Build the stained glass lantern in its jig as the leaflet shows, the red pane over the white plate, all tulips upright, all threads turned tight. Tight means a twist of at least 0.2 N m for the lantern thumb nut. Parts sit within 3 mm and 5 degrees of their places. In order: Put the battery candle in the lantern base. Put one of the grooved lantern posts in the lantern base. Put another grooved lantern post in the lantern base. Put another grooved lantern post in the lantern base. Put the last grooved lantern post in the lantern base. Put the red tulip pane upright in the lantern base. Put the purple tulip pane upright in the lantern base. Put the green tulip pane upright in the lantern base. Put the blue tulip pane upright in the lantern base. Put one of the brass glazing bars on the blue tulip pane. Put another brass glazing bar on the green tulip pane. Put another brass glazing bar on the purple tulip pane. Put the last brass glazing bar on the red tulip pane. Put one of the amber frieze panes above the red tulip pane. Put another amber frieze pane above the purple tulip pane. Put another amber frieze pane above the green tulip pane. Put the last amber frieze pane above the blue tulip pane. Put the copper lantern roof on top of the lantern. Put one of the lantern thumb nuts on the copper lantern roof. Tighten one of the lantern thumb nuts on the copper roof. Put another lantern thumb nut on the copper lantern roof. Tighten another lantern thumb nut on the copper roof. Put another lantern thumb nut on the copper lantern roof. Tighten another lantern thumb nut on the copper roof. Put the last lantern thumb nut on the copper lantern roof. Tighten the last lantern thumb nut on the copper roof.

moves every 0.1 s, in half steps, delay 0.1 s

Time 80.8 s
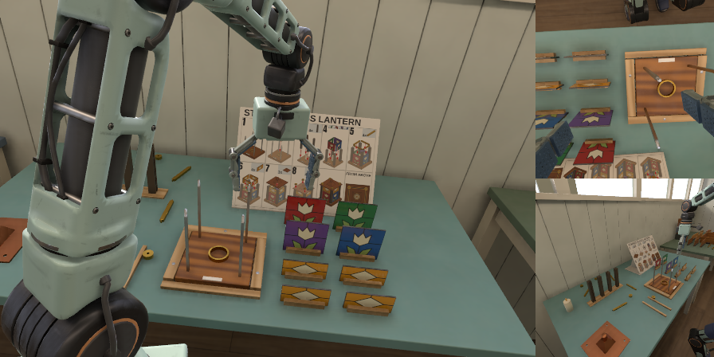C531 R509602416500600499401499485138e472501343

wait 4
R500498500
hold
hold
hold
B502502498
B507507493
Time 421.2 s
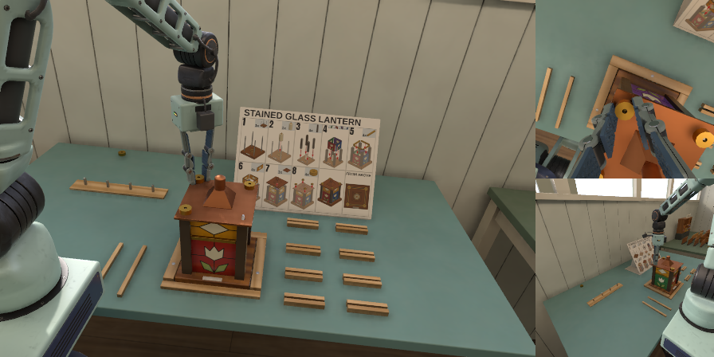C531 R467612441500600500583500555024e435501371

hold
hold
R500500500500492500500
R500500500500456500500
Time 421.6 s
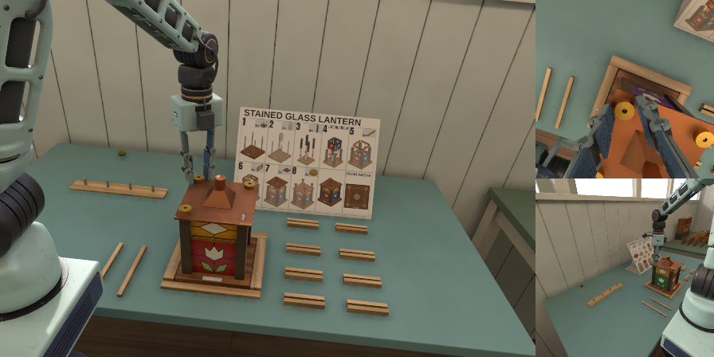C531 R467612441500600500583500555033e435501371

R500502500498418501500e521508488
R500502500498400501500e532510483
R500500500500398500500
R500500500500398500500e535512479
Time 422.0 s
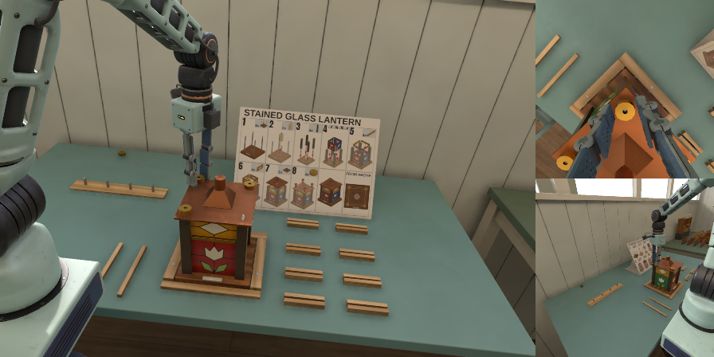C531 R467612441500600499545501589033e439502369

R500500500500396500500
R502500499500398500500e547522475
R500500500500396500500
R500500500498398501500e554530477
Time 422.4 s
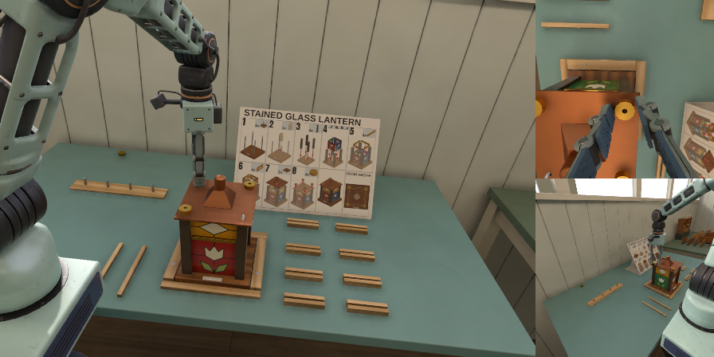C531 R467611441500600500468500595033e447506364

R500500500498398501500
R500502500500396500500e558538478
R500502500500396500500
R500500500498400501500
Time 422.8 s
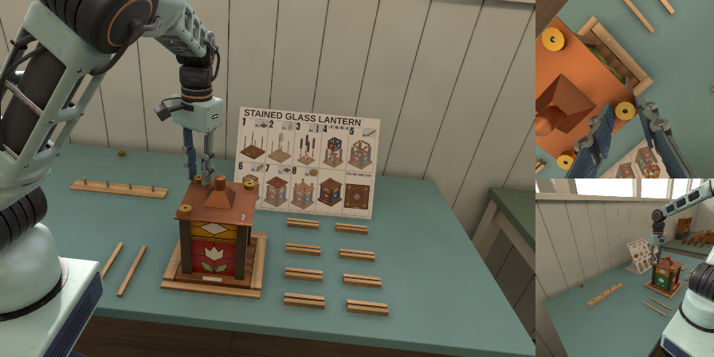C531 R467611441500600500410500544033e459513359

R500500500498398501500e552548486
R500500500500396500500
R499500498500396500500e550552491
R499500498498398501500
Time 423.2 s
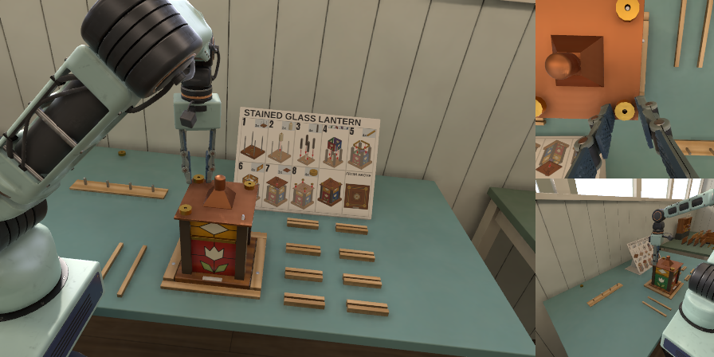C531 R467611441500600500405500468033e470523356

R500502500498400501500
R501502502500396500500e540552501
R501500502500398500500
R500500500500400500500
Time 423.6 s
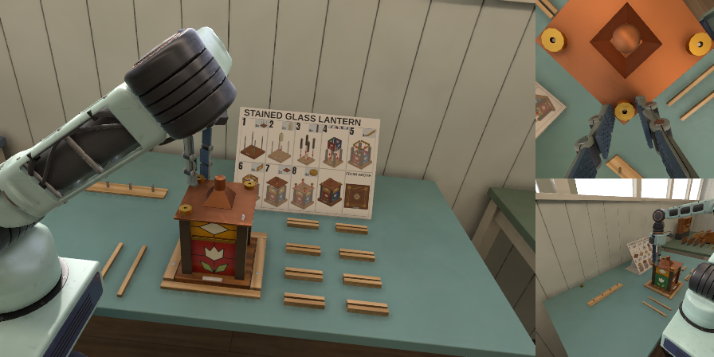C531 R467611441500600500456500410033e480534355

R498500501500398500500e530552507
R498500501498396501500
R500500500498398501500
R500500500500398500500e524548509
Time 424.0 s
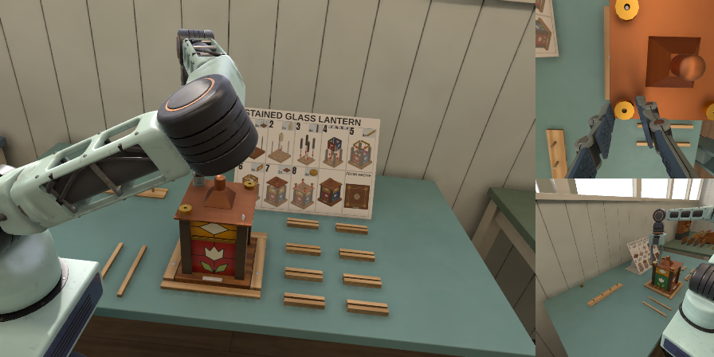C531 R467611441500600500532500405033e486545356

R500502500500404500500
R500502500500440500500
R500500500500480500500
R499500498500496500500
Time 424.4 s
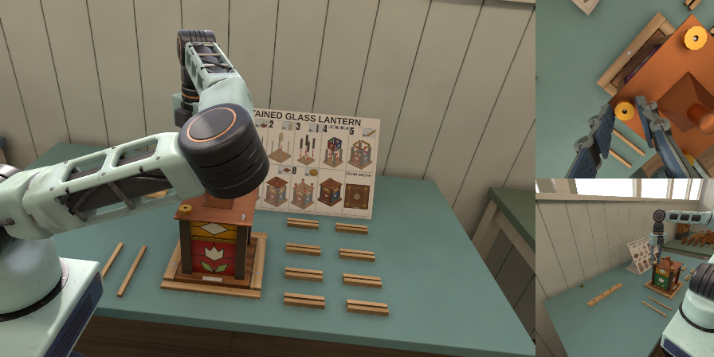C531 R467611442500600500582500443033e490553358

R500500500
hold
R500500500500502500467
hold
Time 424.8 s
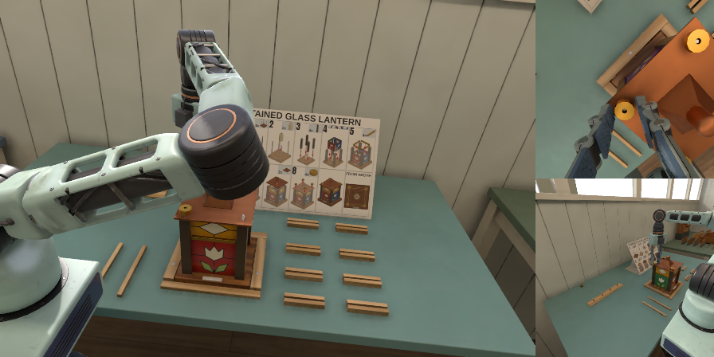C531 R467611441500600500583500444032e490553358

hold
hold
R500500500500506500500
R500500500500544500500
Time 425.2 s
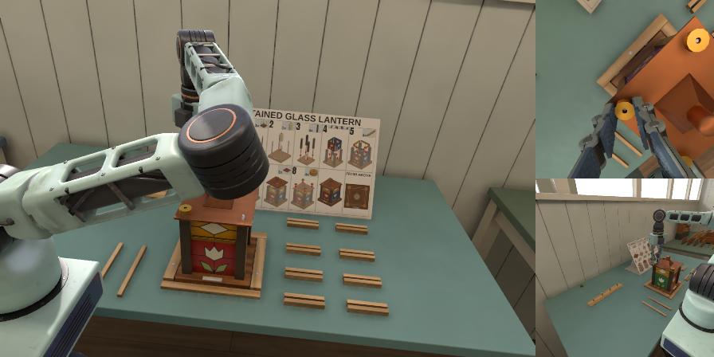C531 R467611441500600500583500444024e490553357

R500500500500586500500e485464493
R500500500500606500500
R500500500500610500500e474452492
R500500500499606498500
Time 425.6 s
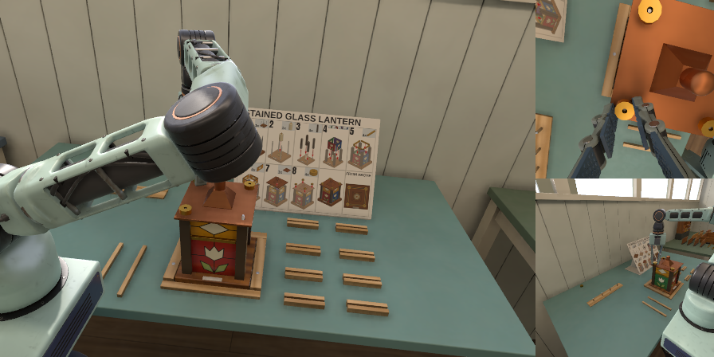C531 R467611441499600500533500406024e487546356

R502500499499608498500e470450498
R502500499500608500500
R499500498500608500500
R500500500500606500500e461448503
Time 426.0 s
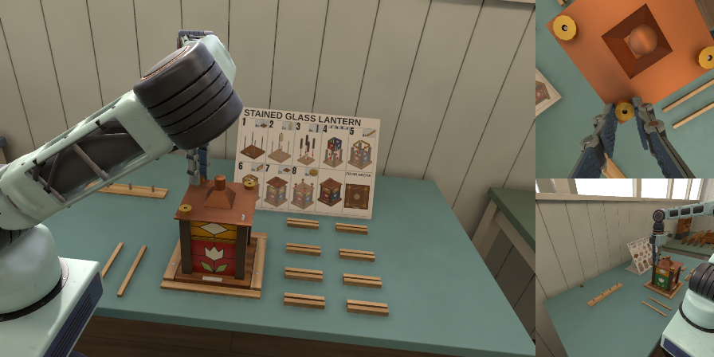C531 R467611441500600500453500412023e480535355

R500500500500608500500
R500500500500608500500e456450509
R500500500497608499500
R500500500500608500500e448452514
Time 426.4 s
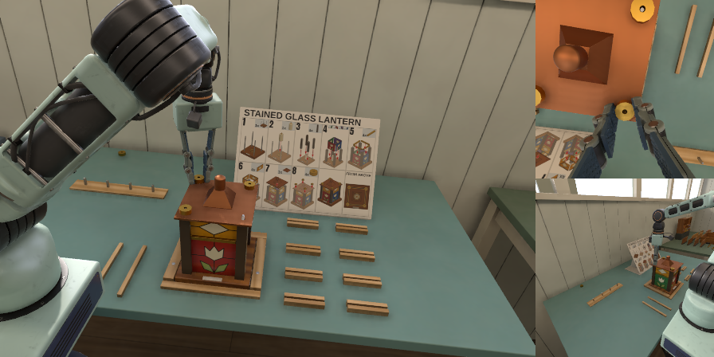C531 R467611441500600500403500475023e471524355

R500500500500608500500
R500500500499608498500e445456519
R500500500499606498500
R500500500500608500500
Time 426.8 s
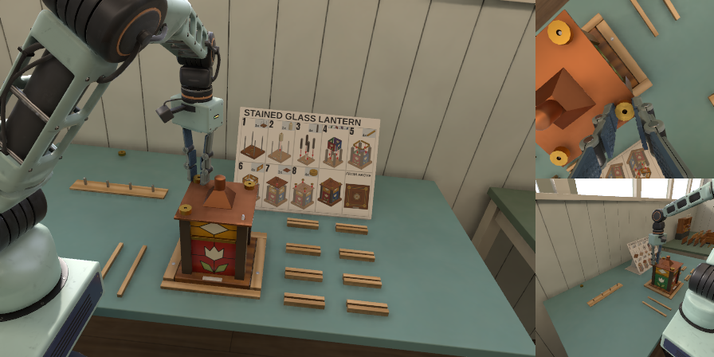C531 R467612441500600500415500553023e460513359

R500500500499608498500e443466524
R500500500499608498500
R500500500500608500500e452474525
R500500500499608498500
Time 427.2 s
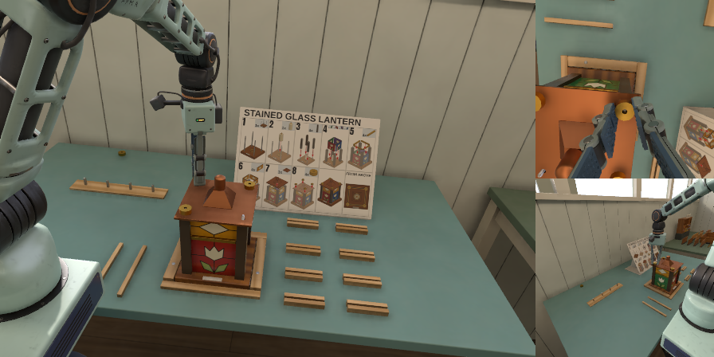C531 R467612441499600500482500598023e447506364

R500500500499606498500e459484523
R500500500500610500500
R500500500500608500500
R500500500499608498500e474490515
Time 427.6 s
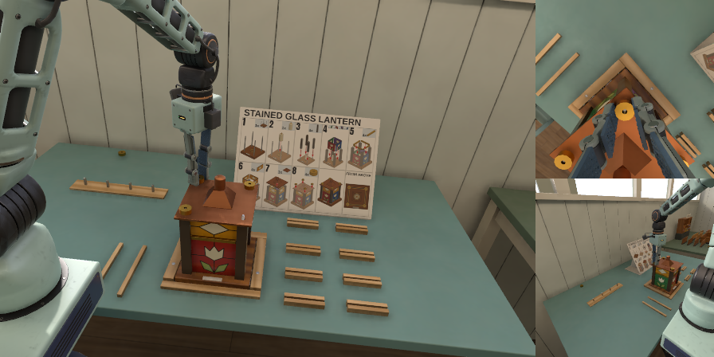C531 R467612441499600500559501581023e438502369

R500500500499608498500
R500500500500608500500
R499500498500600500500
R499500498499562498500e491498503
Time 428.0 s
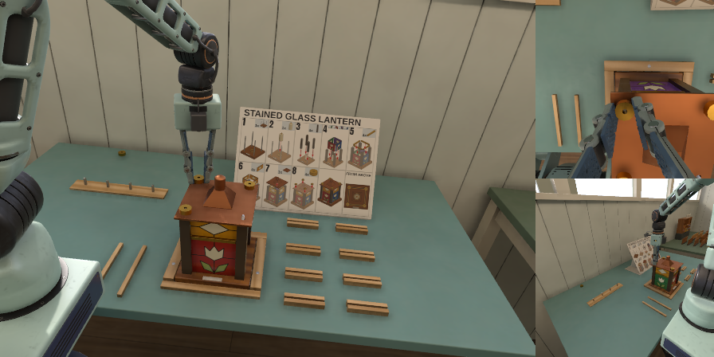C531 R467612441499600500599501512023e433500372

R499500498500522500500
R499500498500504500500
hold
hold
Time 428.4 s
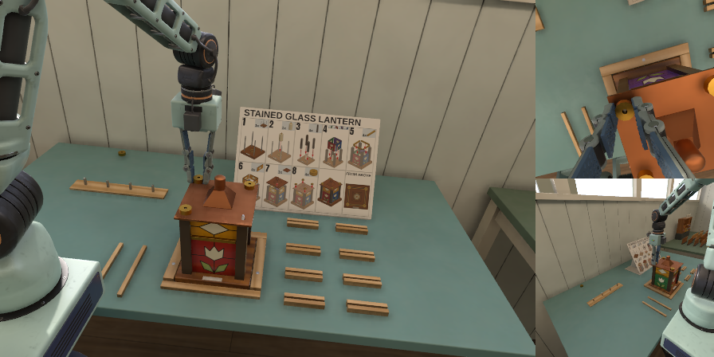C531 R467612441500600500600500493023e432500373

R500500500500498500510
hold
hold
hold
R500500500500494500500
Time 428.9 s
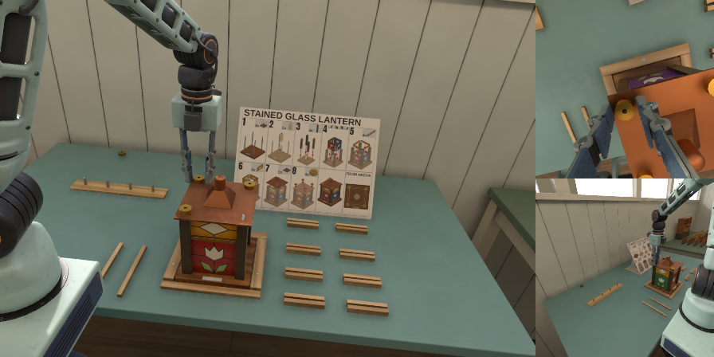C531 R467612441500600500600500494033e432500373

R500500500500456500500
R500500500500416500500
R500500500500402500500e519504487
R502500499500398500500
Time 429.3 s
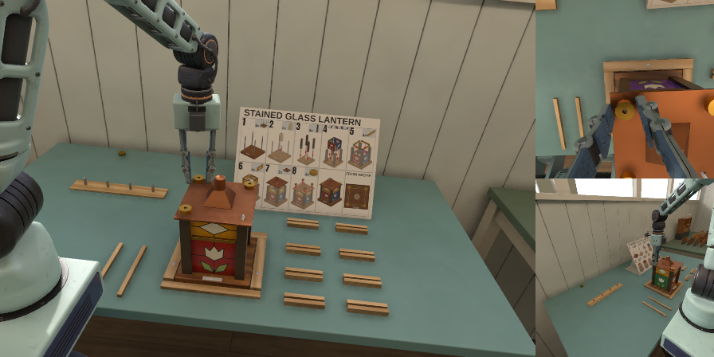C531 R467612441500600500597500525033e433500372

R502500499500396500500e525508485
R498500501500396500500
R499500498500396500500e530510483
R499500498498400501500
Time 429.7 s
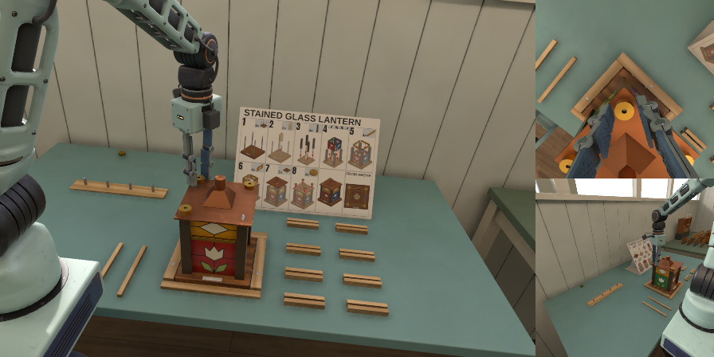C531 R467612441500600500550500587033e438502369

R500500500498398501500e542518479
R501500502500396500500
R502500499500396500500e551524476
R500500500500398500500
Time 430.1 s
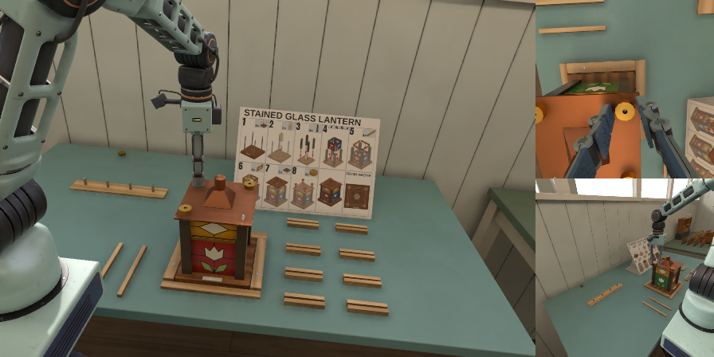C531 R467612441500600500474500597033e446505364

R500502500500398500500e555534477
R500502500498398501500
R500500500498396501500e557542482
R500500500500396500500
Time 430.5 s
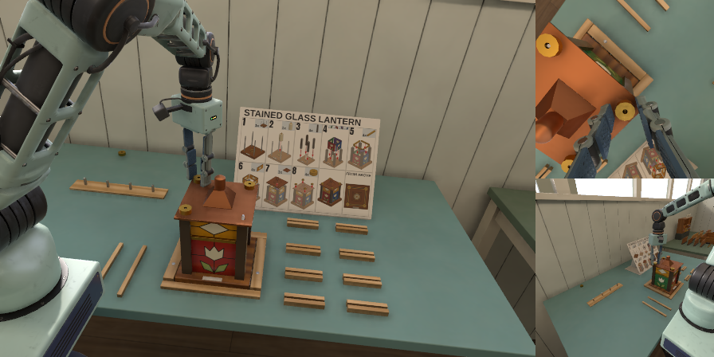C531 R467612441500600500414500551033e458512359

R500500500500396500500
R500500500498398501500e552548491
R500502500498398501500
R500502500500400500500e547550494
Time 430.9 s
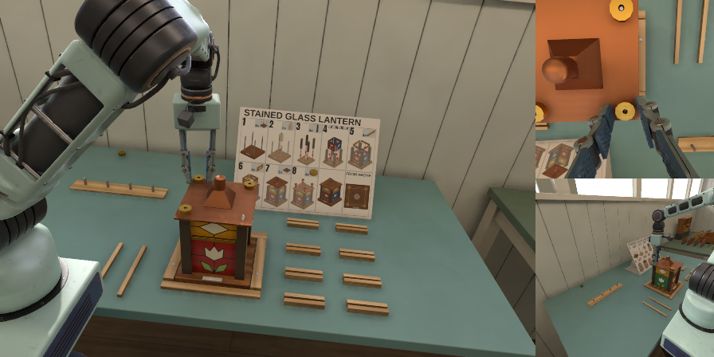C531 R467611441500600500404500474033e469522356

R498500501500398500500
R500500500498398501500
R500500500498398501500e537552502
R498500501500398500500
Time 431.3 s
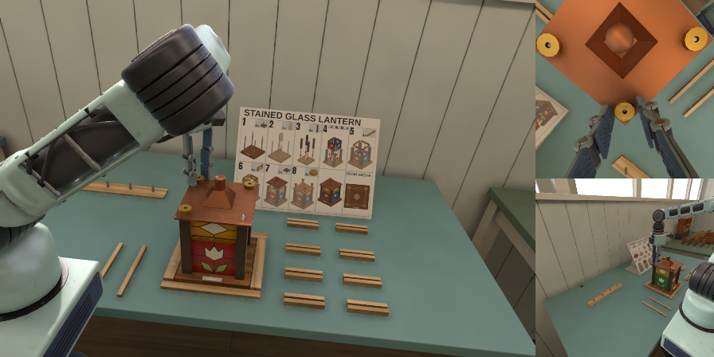C531 R467611441500600500450500413033e479532355

R500500500500398500500
R500500500500398500500e530550507
R500502500498398501500
R500502500498404501500
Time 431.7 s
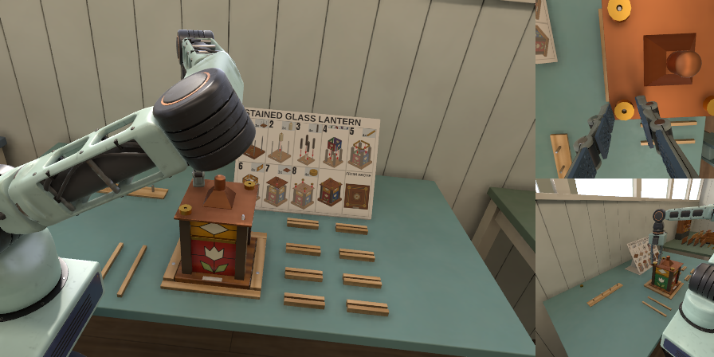C531 R467611441500600500525500403033e486544355

R500500500500442500500
R500500500500480500500
hold
hold
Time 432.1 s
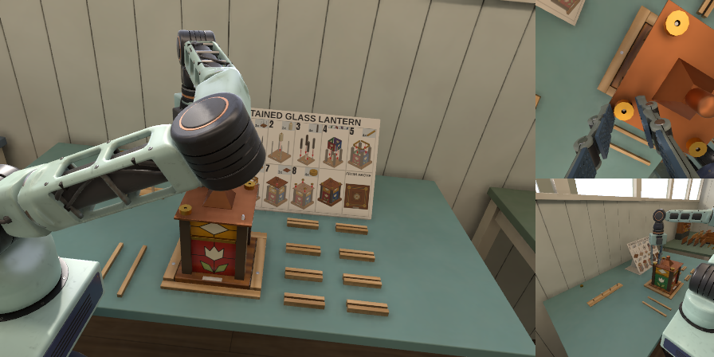C531 R468611441500600500566500425033e489549357

R500500500500502500467
hold
hold
hold
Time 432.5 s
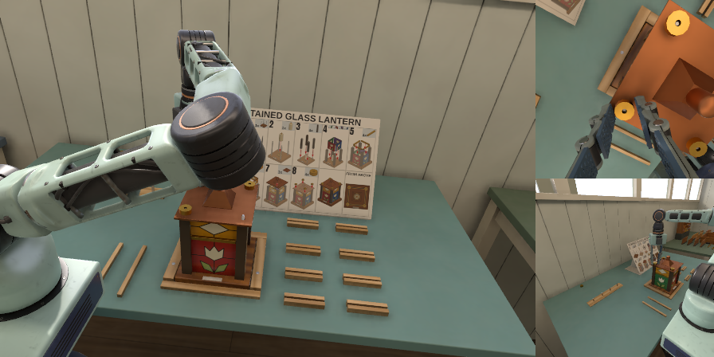C531 R467611441500600500566500425027e489549357

hold
hold
R499500498500506500500e502504499
R499500498500542500500e494488496
